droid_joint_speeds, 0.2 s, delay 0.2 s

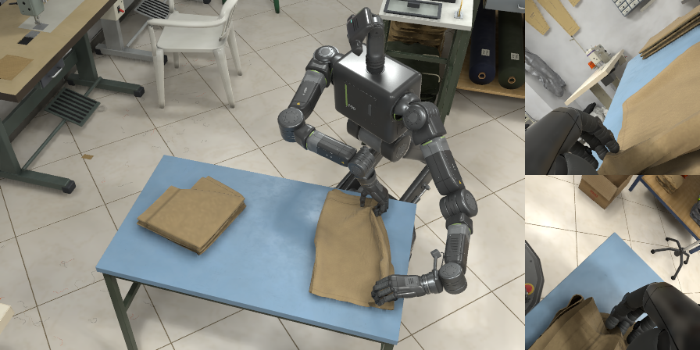R joints 86 -19 -90 81 87 -73 -32, 283 232 35, 17 -20 -96, -62 74 -26, 35, tips 15 24 124, 20 74 125, 5 74 125, -13 70 121, -28 72 109. L joints 34 54 4 56 108 -76 -79, 538 515 34, 34 -32 -88, -64 61 -47, 36, tips 15 -24 124, 21 -75 124, 5 -75 124, -13 -71 122, -27 -72 110. Torso joints 172. Base. Camera 1492 1056 1565, -47 -54 -70, -75 66 -1

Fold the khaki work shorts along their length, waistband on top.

[0.00, 0.08, 0.09, 0.09, 0.02, 0.03, 0.03, 0.61, 0.000, 0.000, 0.000, 0.003, -0.010, 0.000, -0.001, -0.007, 0.000, 0.000, 0.000, 0.000, 0.000, 0.000, 0.000, 0.07, 0.10, -0.10, 0.12, -0.11, -0.02, 0.22, 0.77, 0.002, -0.024, -0.007, 0.000, 0.021, 0.003, 0.000, 0.011, 0.003, 0.000, 0.006, 0.000, 0.000, 0.006, 0.000, 0.000, 0.000, 0.000, 0.00]
